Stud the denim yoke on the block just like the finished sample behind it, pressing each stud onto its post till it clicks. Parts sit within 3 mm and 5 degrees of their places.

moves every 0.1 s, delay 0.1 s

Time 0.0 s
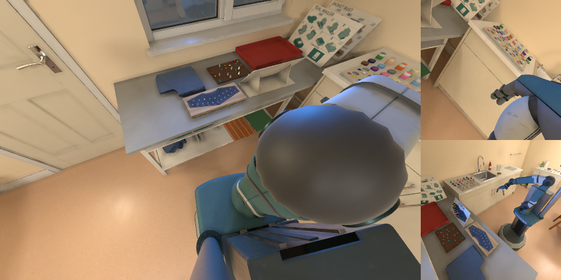C560 R615608327500600501585500553096t515488623i521606624m504606625e523528263

hold
B501500497
B502500489
B504500477
B505500466
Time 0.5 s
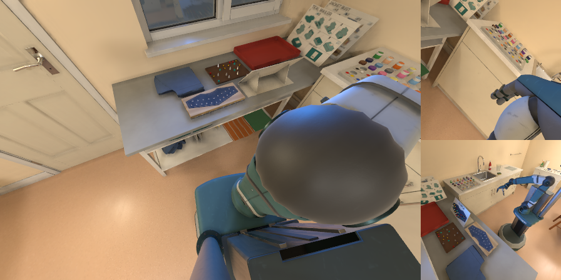C560 R615608327500600501585500553096t515488623i521606624m504606625e523528263

R501500500 B507500455
B509500446
B511499437
R500500500 B512499430
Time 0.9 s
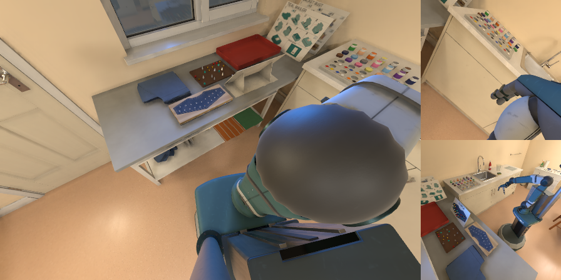C560 R615608327500600500585500553096t515488623i521606624m504606625e523528263

B513499425
B513499422
B514499419
B514499419
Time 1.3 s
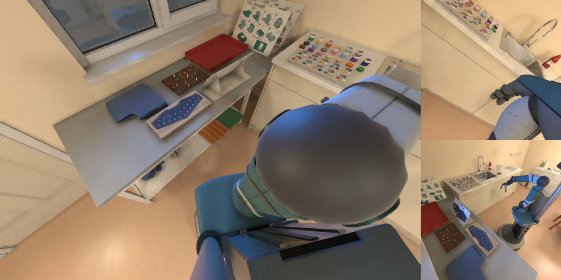C560 R615608327500600500585500553096t515488623i521606624m504606625e523528263

B514499420
B513499422
B512499427
B511499434
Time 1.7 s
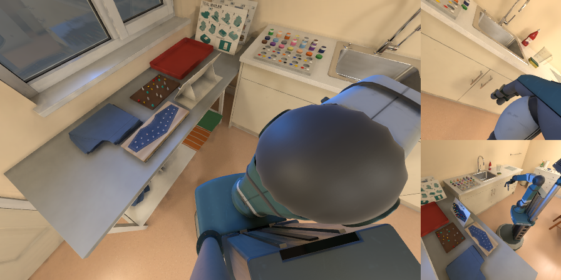C560 R615608327500600500585500553096t515488623i521606624m504606625e523528263

B510499441
B509499450
B507499459
R500500500 B505500470
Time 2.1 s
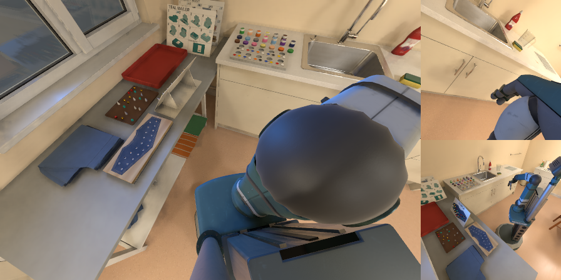C560 R615608327500600500585500553096t515488623i521606624m504606625e523528263

B503500481
B502500491
R499500500 B508500498
B520500501
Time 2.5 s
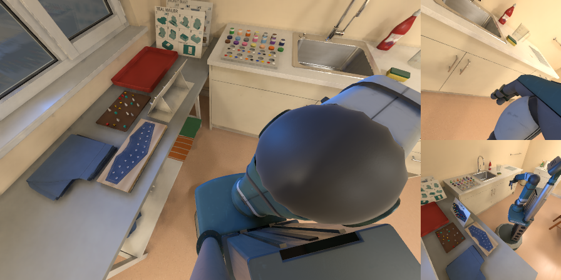C560 R615608328500600501585500553096t515488623i521606624m504606625e522528264

B535500502
B547500502
R501500501 B556500502
B561500502
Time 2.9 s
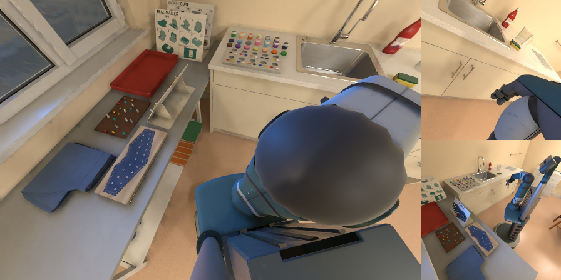C560 R615608328500600501585500553096t515488623i521606624m504606625e522528264

B563500502
B560500502
B552500501
B542500501
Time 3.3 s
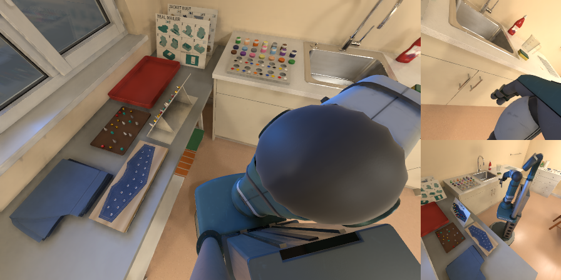C560 R615608327500600500585500553096t515488623i521606624m504606625e523528263

B530500501
B515500500
B505500503
B502500510
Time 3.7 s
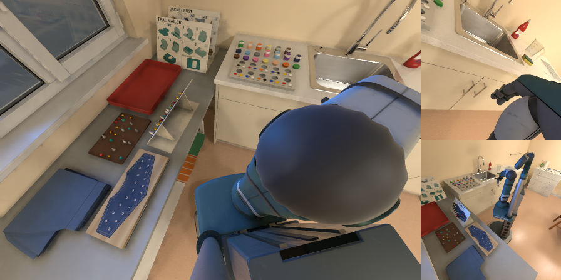C560 R615608327500600500585500553096t515488623i521606624m504606625e523528263

B504500520
B507500530
R499500501 B509500540
B510500549
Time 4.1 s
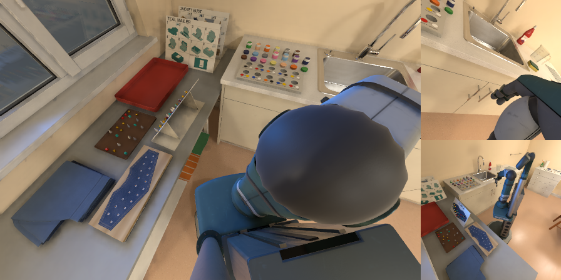C560 R615608328500600501585500553096t515488623i521606624m504606625e523528263

B512501557
B514501565
B516501571
B516501575
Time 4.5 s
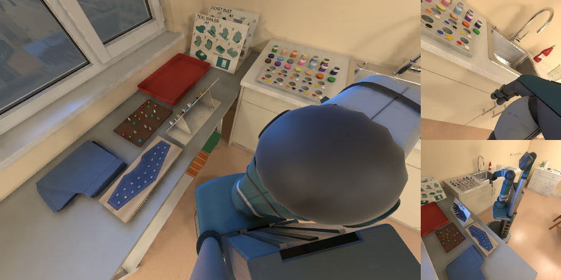C560 R615608328500600501585500553096t515488623i521606624m504606625e523528263

B517501579
B518501583
B518502584
B518502585
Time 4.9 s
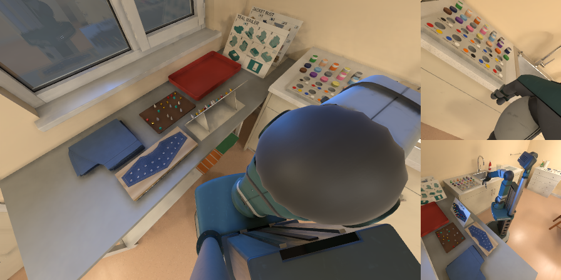C560 R615608328500600501585500553096t515488623i521606624m504606625e522528263

R499500500 B518502582
B518501579
B517501576
B516501571
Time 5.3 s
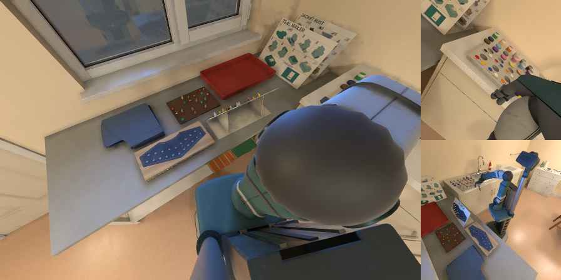C560 R615609328500600501585500553096t515488623i521606624m504606625e522528263

B514501566
B513501559
R501500500 B511501550
B509501542
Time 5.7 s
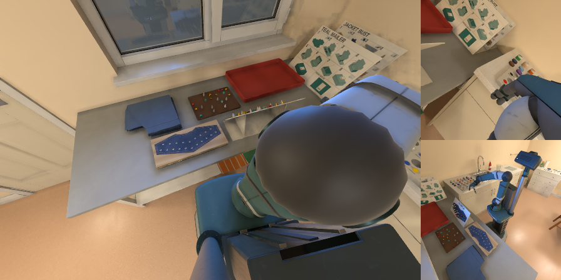C560 R615608328500600501585500553096t515488623i521606624m504606625e523528263

R500500500 B507501532
B505501522
R500500500 B503500512
hold
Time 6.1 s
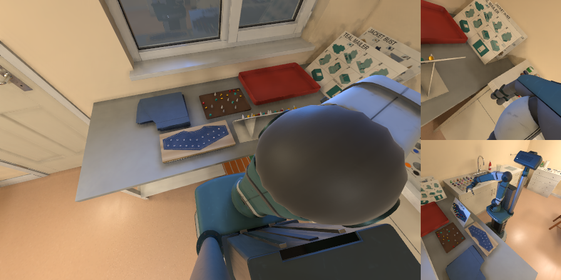C560 R615608327500600501585500553096t515488623i521606624m504606625e523528263

hold
R500500500
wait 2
R500499500
R500496500e500496500
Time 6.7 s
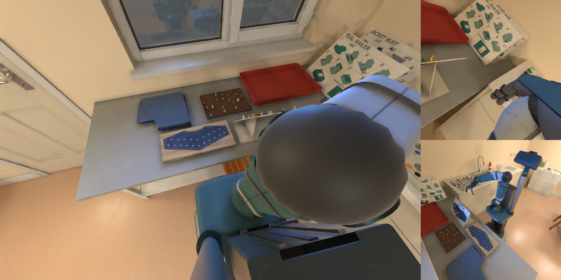C560 R615609327500600501585500553096t515488623i521606624m504606625e523528263

R500491500e500491500
R500486500e500486500
R500482500e500482500
R500478500e500479500
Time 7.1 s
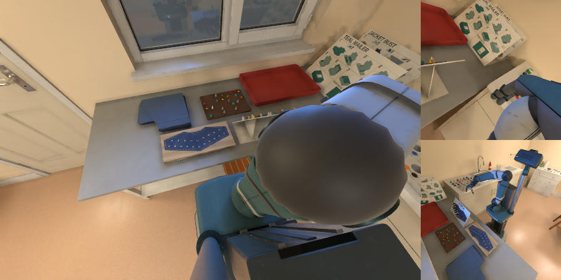C560 R615608327500600501585500553096t515488623i521606624m504606625e522526263

R500474500e499478499
R500474500e499479499
R500477500e499479500
R500479500e500479500
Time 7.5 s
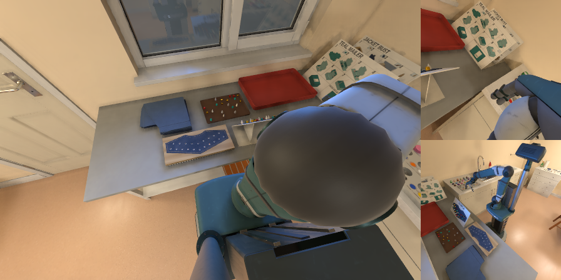C560 R615607327500600501585500553096t515488623i521606624m504606625e522527263

R500479500e500479500
R500480500e500479500
R500479500e500479500
R500480500e500479500
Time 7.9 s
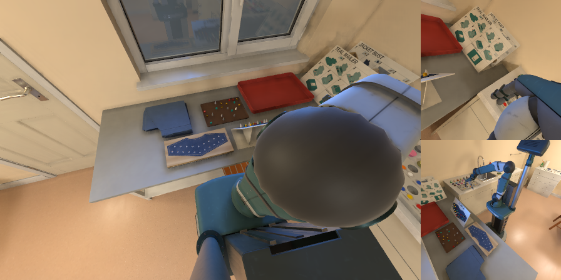C560 R615607327500600501585500553096t515488623i521606624m504606625e522527263

R500479500e500479500
R500480500e500479500
R500479500e500479500
R500479500e500479500
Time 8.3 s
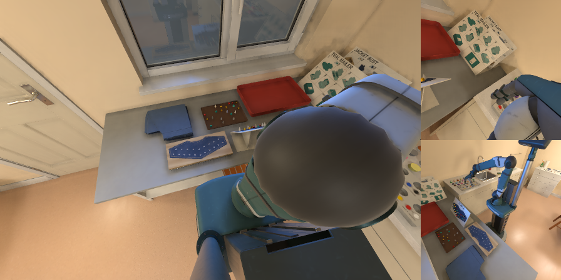C560 R615607327500600501585500553096t515488623i521606624m504606625e522527263

R500478500e500479500
R500480500e501479500
R500480500e501479500
R500480500e500479500
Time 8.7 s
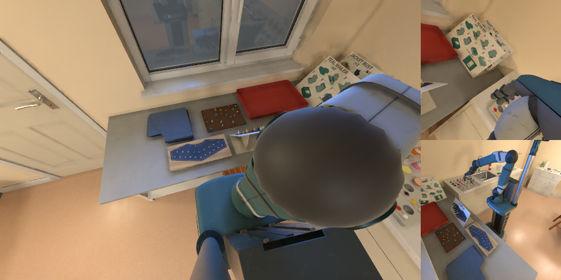C560 R615607327500600501585500553096t515488623i521606624m504606625e522527263

R500479500e500479500
R500478500e500479500
R500479500e500479500
R500479500e500479500
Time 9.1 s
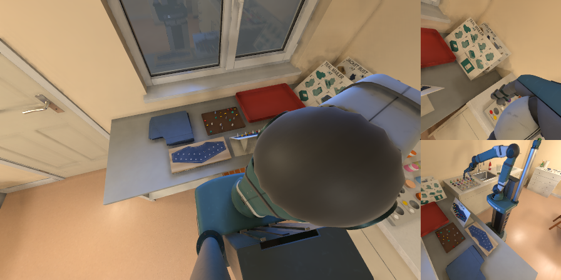C560 R615607327500600501585500553096t515488623i521606624m504606625e522527263

R500479500e500479500
R500479500e500479500
R500482500e501479501
R500487500e503479502
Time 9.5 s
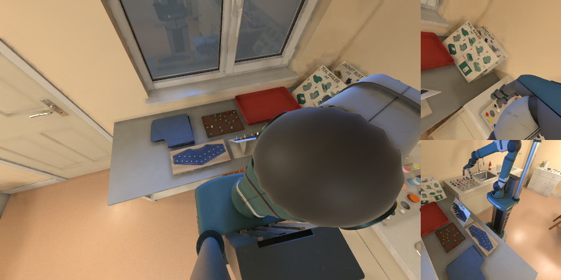C560 R615607327500600501585500553096t515488623i521606624m504606625e522527263

R500492500e502486501
hold
hold
hold
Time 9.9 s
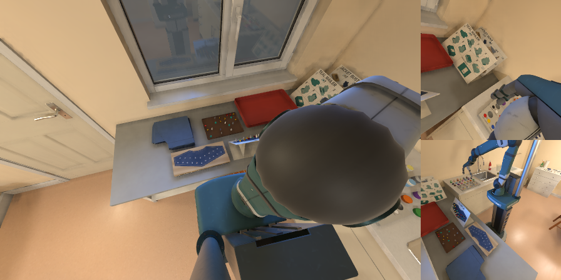C560 R615609327500600500585500553096t515488623i521606624m504606625e523528263

hold
hold
Rm500499500
Ri498500500m500485500
Ri496500500m500453485
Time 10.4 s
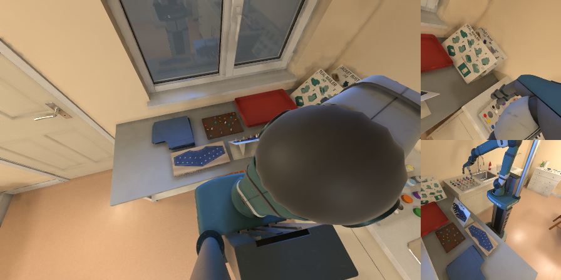C560 R615609327500600501585500553096t515488623i521606624m504602625e523528263

Ri495500500m501445465
Rm502459453
Ri498500500m502482464
Rm501495483
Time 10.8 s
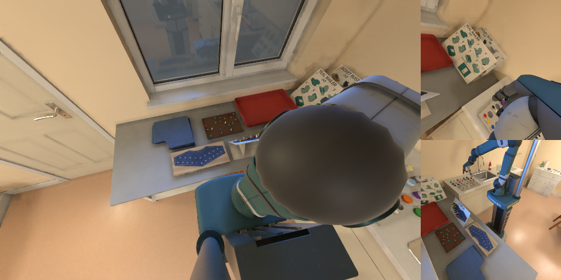C560 R615609327500600501585500553072t515488623i516604624m506545580e523528263

Rm501499494
hold
R499502504500499500500t500511501i500489501
R498507510500497500500
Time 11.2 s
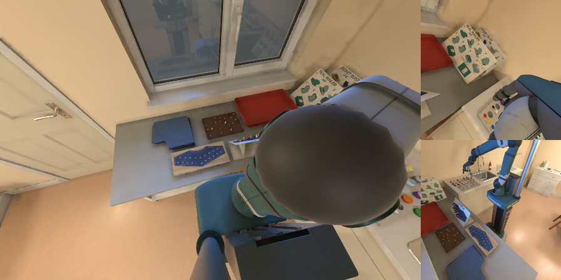C560 R615609328500600501584500554068t515490624i516602625m507544574e523527263

R495515520500495500500t500514501i500487501
R492523531500492500500t500512500i500487500
R489530539500489500500t500513500i500487500
R487533544500488500500t500513500i500488500
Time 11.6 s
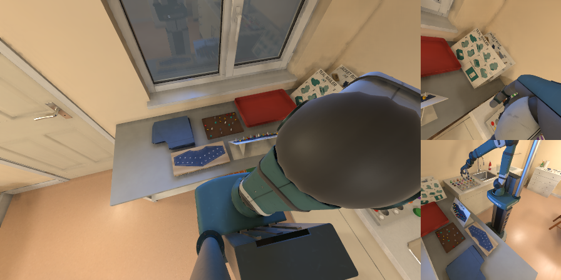C560 R612618339500600500578500563042t515507624i516584625m507544574e531526268

R485535546500488500500t500512500i500488500
R483535546501489500500t500510500i500488500
R481536546501489500500t500509500i500488500
R480536545501489500500t500509500i500495500
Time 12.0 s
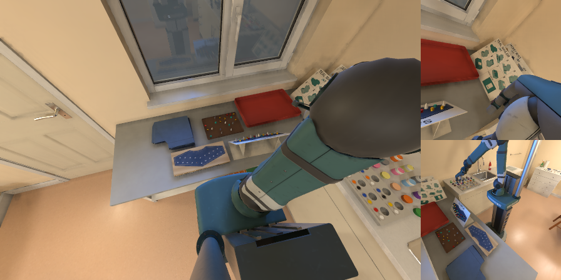C560 R607632357499600500566501575022t515520625i516570625m507544574e544527281

R478536543501489500500t500509500i499495500
R475536542501490500500t500503499i500495499
R473536540501490500500t501512497i502483496m500500498
R471537538501490500500t500505499i500495499m499500500
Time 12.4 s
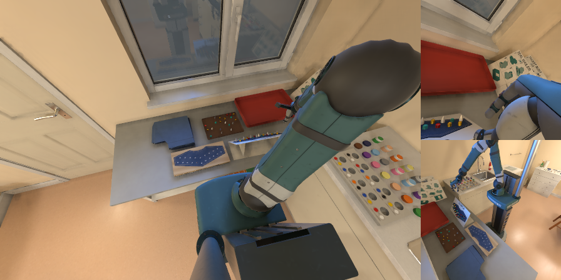C560 R598648374500600499554501584008t515529624i516561624m507544573e552531297

R469537536501490500500t501513497i502490497m500500498
R466537534501490500500t499496501i498509502m500500501
R465536532501490500500
R463536530501490500500i498509502
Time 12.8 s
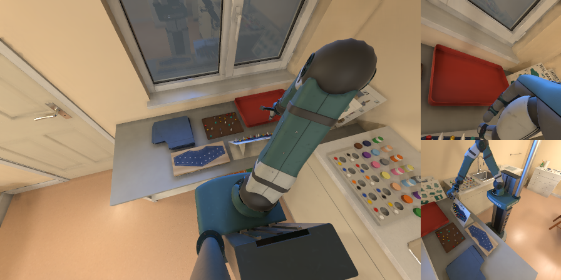C560 R585663388500600499542501591005t515533623i515561625m506544573e555539313

R461537528501490500500t500497501
R459537526501490500500
R457536524501490500500
R456535522500490500500
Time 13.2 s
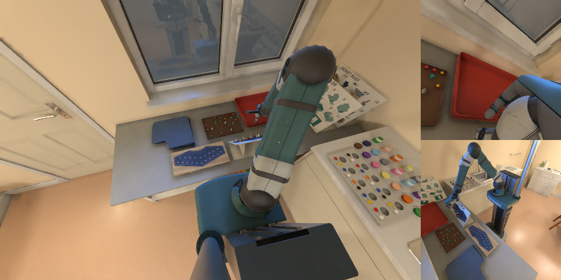C560 R569679399500600500528500596010t515529624i515564625m506544574e553549328

R456534520500490500500
R455535519501490500500
R455534518501491500500
R457533516500491500500
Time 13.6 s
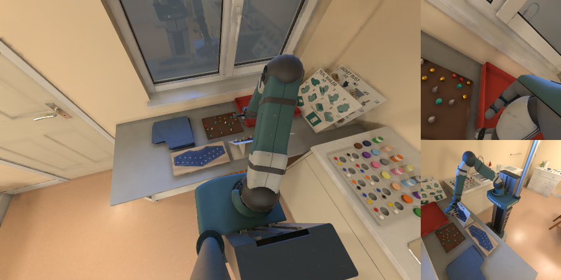C560 R552693407500600500514500599010t515529624i515564625m506544574e546561340

R463527513500492500500
R473519509501495500500
R484510505501497501500
R492504502
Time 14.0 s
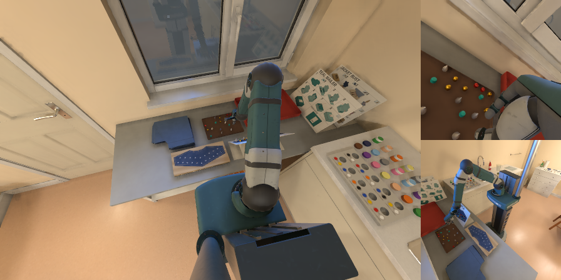C560 R541702411500600500505500600010t515529624i515564625m506544574e541569346

hold
hold
R500500500500500500500
R500504500
R501511501
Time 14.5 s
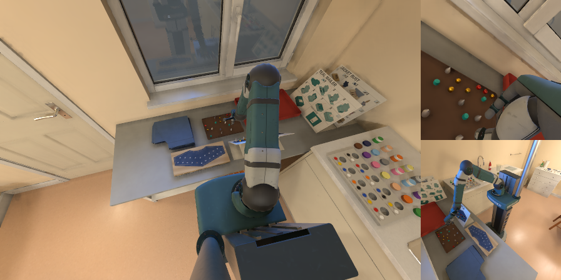C560 R540702411500600500505500600010t515529624i515564625m506544574e540569347

R503521501
R504532502500501500500
R504533501
R503526501
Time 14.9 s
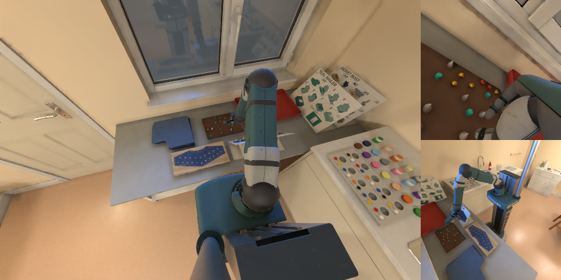C560 R541713411500600499506501600010t515529624i515564625m506544574e541579351

R502515500
R501507500
hold
hold
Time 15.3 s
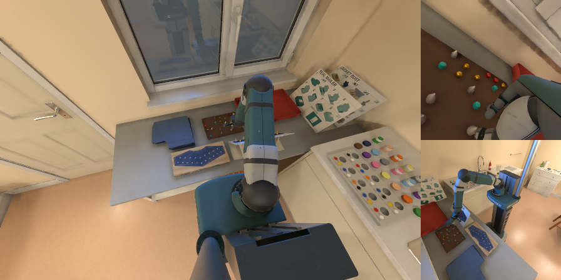C560 R542718412500600500506500600010t515529624i515564625m506544574e542583353

hold
R500507500
R500515500
R500517500
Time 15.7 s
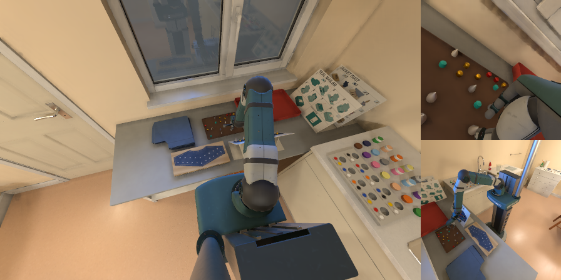C560 R542721412500600500506500600010t515529624i515564625m506544574e542586353

R500514499
R500510499
R500507500
R500505501
